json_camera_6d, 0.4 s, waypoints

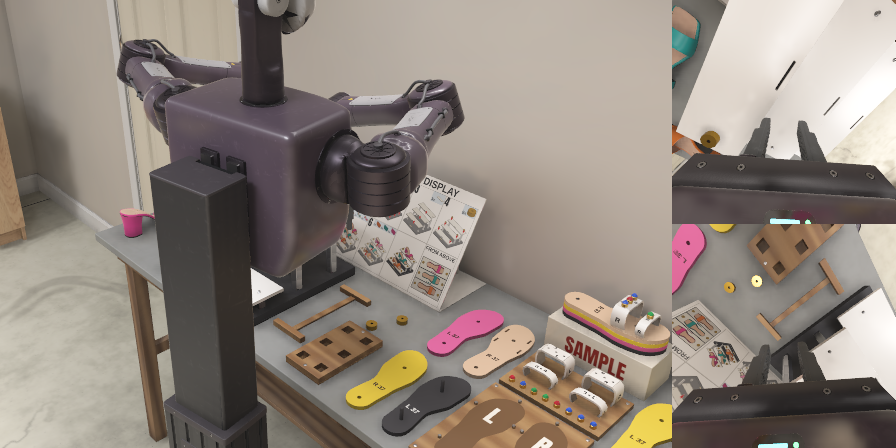R 8 1 1830, 0 88 48, -99 7 -14, 36. L -215 -110 2029, -1 88 48, -29 46 -84, 35. Base. Camera 1106, 1 -88 -48
{"right": {"position": [0.008, 0.001, 1.830], "rotation": [0.161, 0.475, -0.865, -0.987, 0.074, -0.143], "gripper": 0.036}, "left": {"position": [-0.215, -0.110, 2.029], "rotation": [0.956, 0.148, -0.254, -0.294, 0.459, -0.839], "gripper": 0.035}, "base": [0.000, 0.000, 0.000]}

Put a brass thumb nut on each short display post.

{"right": {"position": [0.007, 0.001, 1.833], "rotation": [0.161, 0.473, -0.866, -0.987, 0.074, -0.143], "gripper": 0.036}, "left": {"position": [-0.216, -0.109, 2.033], "rotation": [0.956, 0.148, -0.253, -0.293, 0.457, -0.839], "gripper": 0.035}, "base": [-0.060, -0.062, 0.001]}
